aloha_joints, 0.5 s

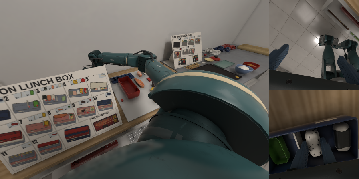R joints 81 45 -82 67 -96 88 -42, 569 -338 33, 1 2 -100, 89 -45 0, 28. L joints 121 85 -87 132 -64 112 -128, 272 331 223, 0 0 -100, 0 -100 0, 110. Torso joints 360. Base. Head -53 42. Camera 79 -67 445, 45 -59 -67, -80 -60 0
[2.106, 1.484, -1.524, 2.303, -1.124, 1.958, -2.232, 1.00, 1.405, 0.785, -1.428, 1.171, -1.679, 1.531, -0.726, 0.25, 0.360, 0.000, 0.000, 0.000, -0.927, 0.733]

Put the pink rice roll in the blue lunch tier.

[2.107, 1.485, -1.523, 2.304, -1.124, 1.958, -2.232, 1.00, 1.419, 0.787, -1.424, 1.176, -1.675, 1.549, -0.724, 0.28, 0.360, 0.000, 0.000, 0.000, -0.926, 0.733]
